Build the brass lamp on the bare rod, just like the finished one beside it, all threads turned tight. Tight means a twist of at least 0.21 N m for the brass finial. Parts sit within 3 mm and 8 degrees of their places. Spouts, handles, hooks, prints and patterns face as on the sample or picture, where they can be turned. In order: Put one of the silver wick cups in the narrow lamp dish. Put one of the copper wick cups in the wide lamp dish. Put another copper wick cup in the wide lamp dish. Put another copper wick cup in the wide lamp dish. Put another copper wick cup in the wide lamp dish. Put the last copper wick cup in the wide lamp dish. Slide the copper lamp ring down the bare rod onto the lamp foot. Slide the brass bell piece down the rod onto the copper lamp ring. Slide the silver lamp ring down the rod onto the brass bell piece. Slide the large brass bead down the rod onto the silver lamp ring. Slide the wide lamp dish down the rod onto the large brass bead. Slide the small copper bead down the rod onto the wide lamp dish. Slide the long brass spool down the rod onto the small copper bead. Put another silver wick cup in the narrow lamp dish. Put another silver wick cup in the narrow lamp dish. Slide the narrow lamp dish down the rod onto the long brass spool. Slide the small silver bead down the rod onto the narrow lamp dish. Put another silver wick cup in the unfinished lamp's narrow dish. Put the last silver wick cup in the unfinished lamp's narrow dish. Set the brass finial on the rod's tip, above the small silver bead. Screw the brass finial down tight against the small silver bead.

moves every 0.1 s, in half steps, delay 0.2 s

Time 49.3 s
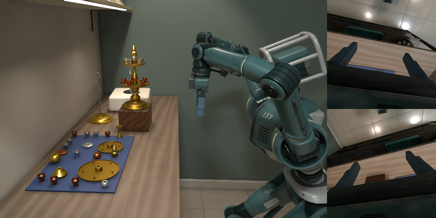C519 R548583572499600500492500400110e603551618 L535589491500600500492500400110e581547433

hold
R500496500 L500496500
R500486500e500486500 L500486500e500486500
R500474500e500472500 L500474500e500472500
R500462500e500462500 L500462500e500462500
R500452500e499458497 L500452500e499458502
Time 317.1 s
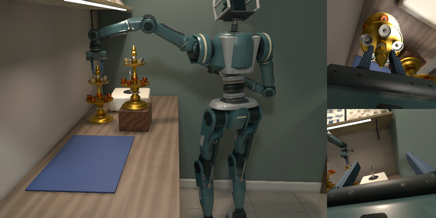C519 R560574720409463517518500598110e679621698 L407583634500600500595499531038e480513632

L500500500500394500500e498494527
L500500500500394500500
L500500500500392500500
L500500500500392500500
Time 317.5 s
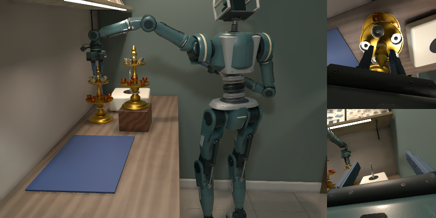C519 R560574720409463517518500598110e679621698 L407583634501600500545500589038e480512637

L500500500500394500500
L500500500500394500500
L500500500498392499500e497504529
L500500500498392499500
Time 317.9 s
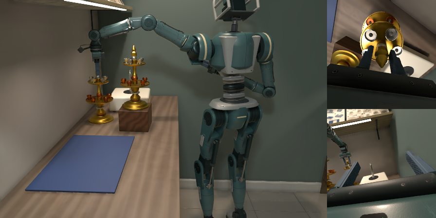C519 R560574720409463517518500598110e679621698 L407583634501600500467500594038e480511641

L500500500500394500500
L500500500500394500500
L500500500500392500500
L500500500500392500500e497510524
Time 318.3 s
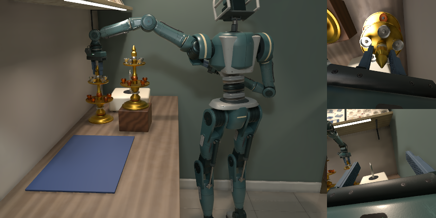C519 R560574720409463517518500598110e679621698 L407583634501600500409500542038e479512647

L500500500500392500500
L500500500500392500500
L500498500500394500500
L500500500501394498500
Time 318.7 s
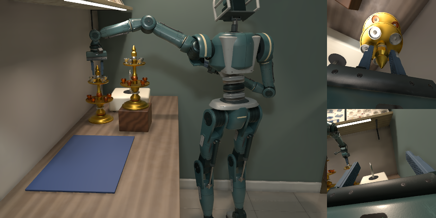C519 R560574720409463517518500598110e679621698 L407583634500600500411500455038e478514652

L500500500501400498500
L500502500500436500500
hold
hold
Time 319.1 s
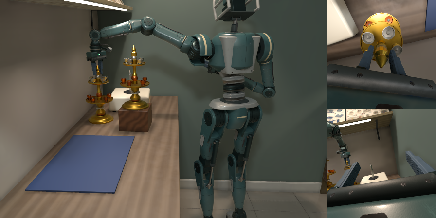C519 R560574720409463517518500598110e679621698 L407583634501600500457500409038e478516655

L500500500500500500479
hold
hold
hold
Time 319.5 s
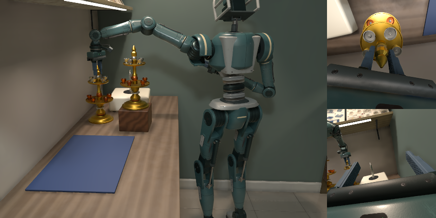C519 R560574720409463517518500598110e679621698 L407583634500600500459500409029e478516655

L500500500500508500500e498504506
L500500500500544500500
L500500500500584500500
L500500500500604500500
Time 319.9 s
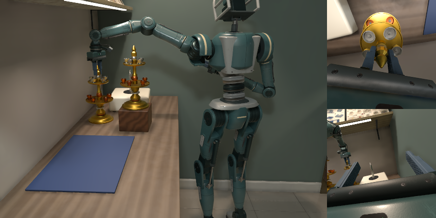C519 R560574720409463517518500598110e679621698 L407583634500600500454500411028e478516655

L500500500500608500500
L500500500500608500500
L500500500500606500500e502494486
L502500501500606500500
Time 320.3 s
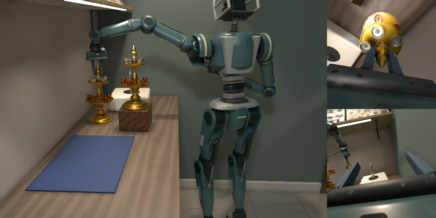C519 R560574720409463517518500598110e679621698 L407583634501600500405500468028e478514652

L502500501500608500500
L502500501500608500500
L502500501500608500500
L502500501501608498500
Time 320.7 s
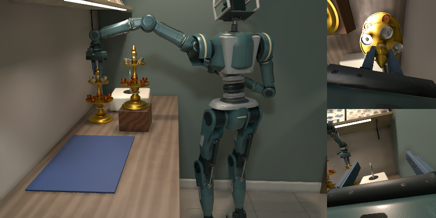C519 R560574720409463517518500598110e679621698 L407583634500600500411500545028e479512648

L502500501501606498500e501500481
L502500501501606498500
L502500501500608500500
L502500501500608500500
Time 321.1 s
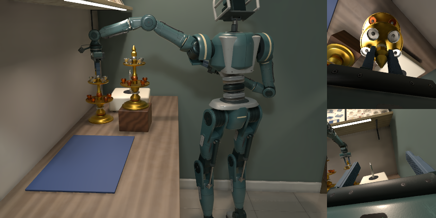C519 R560574720409463517518500598110e679621698 L407583634500600500470501595028e479512643

L502500501501608498500
L502500501501606498500e501504481
L502500501503606499500
L503500499503608499500
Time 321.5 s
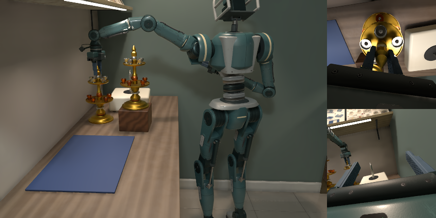C519 R560574720409463517518500598110e679621698 L407583634500600499547500588028e480512638

L503500499501608498500
L503500499500606500500
L502500501500606500500e500504483
L502500501501608498500
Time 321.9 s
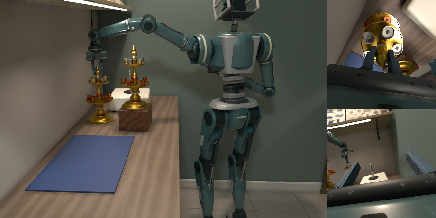C519 R560574720409463517518500598110e679621698 L407583634500600500596500528028e480512633

L501500498501608498500
L501500498501608498500
L501500498500608500500
L500500500500608500500
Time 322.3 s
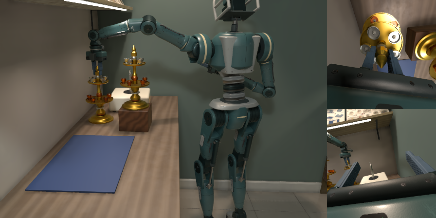C519 R560574720409463517518500598110e679621698 L407583634500600500587500451028e480514628

L500500500500600500500e500508489
L500500500501564498500
hold
hold
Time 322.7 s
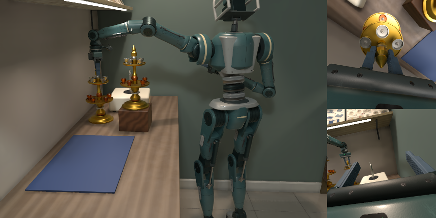C519 R560574720409463517518500598110e679621698 L407583634500600500532500405028e480516625

hold
L500500500500502500510
L500500500500502500509
hold
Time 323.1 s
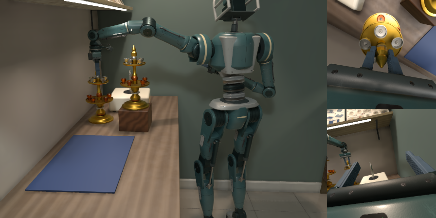C519 R560574720409463517518500598110e679621698 L407583634501600500528500404034e480517625

hold
L500500500500478500500
L500500500500438500500
L500500500500410500500
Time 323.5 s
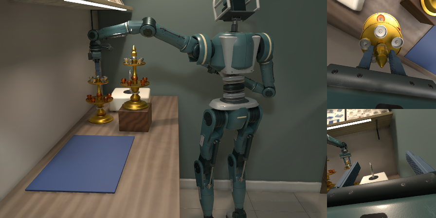C519 R560574720409463517518500598110e679621698 L407583634501600500533500406037e480517625

L500500500500400500500
L500500500499400502500e501484520
L500500500499400502500
L500500500500400500500
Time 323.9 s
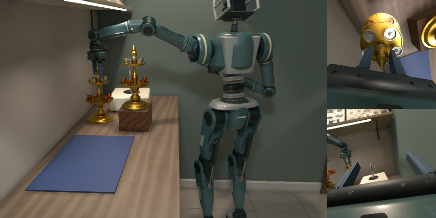C519 R560574720409463517518500598110e679621698 L407583634501600500581500442037e480516627

L500500500500400500500
L500500500500400500500
L500500500500400500500
L500500500500422500500
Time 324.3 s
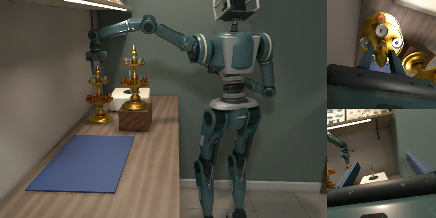C519 R560574720409463517518500598110e679621698 L407583634500600500598500521037e480513632

L500500500500462500500
hold
hold
L500500500500500500479
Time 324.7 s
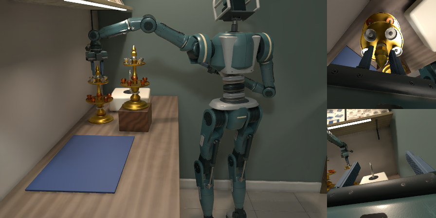C519 R560574720409463517518500598110e679621698 L407583634501600500584500554037e480512633

hold
hold
hold
L500500500500520500500e500500504
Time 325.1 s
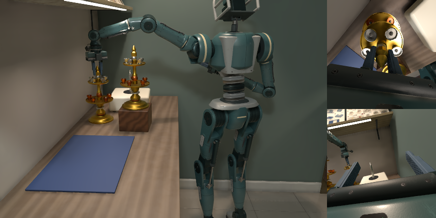C519 R560574720409463517518500598110e679621698 L407583634500600500584500554027e480512633

L500500500500554500500
L500500500500576500500
L500500500500586500500
L502500501500568500500
